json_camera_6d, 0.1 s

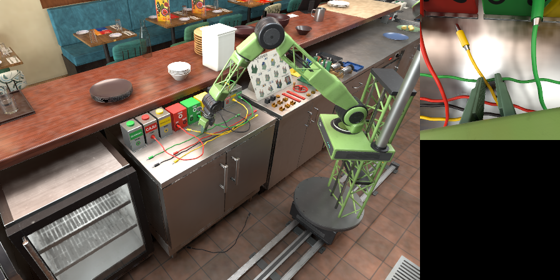R -40 -54 1749, -22 63 75, 53 -56 63, 21. Base. Camera 1913, -1 -79 -61
{"arm": {"position": [-0.040, -0.054, 1.749], "rotation": [-0.817, -0.535, 0.214, 0.535, -0.564, 0.630], "gripper": 0.021}, "base": [0.000, 0.000, 0.000]}

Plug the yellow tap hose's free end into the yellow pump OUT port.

{"arm": {"position": [-0.047, -0.070, 1.741], "rotation": [-0.813, -0.550, 0.191, 0.528, -0.561, 0.637], "gripper": 0.021}, "base": [0.000, 0.000, 0.000]}
